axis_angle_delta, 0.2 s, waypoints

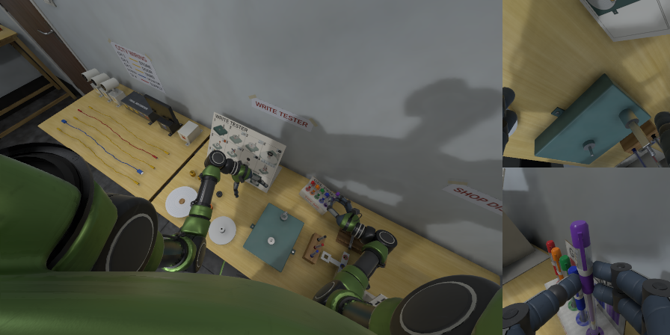R 487 -267 160, 85 44 -27, 46 -89 -1, 8, tips 0 -12 145, 12 12 146, -12 13 146. L 441 113 145, -15 -40 -90, 39 -86 31, 126, tips 0 75 145, 12 -74 147, -12 -74 147. Base. Camera 97 17 977, 48 13 -87, 26 -97 0

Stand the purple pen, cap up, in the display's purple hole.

right position: 0.0 -0.1 -1.2; rotation: -0.35 0.94 -0.02 0.7; gripper: 0.0; thumb: 0.0 0.6 -0.2; index: 0.0 -0.6 -0.2; middle: 0.0 -0.5 -0.2
left position: 0.0 -0.1 0.0; rotation: 0.21 0.72 -0.66 0.2; thumb: 0.0 0.0 0.0; middle: 0.0 0.0 0.0
base: 0.0 0.0 0.0
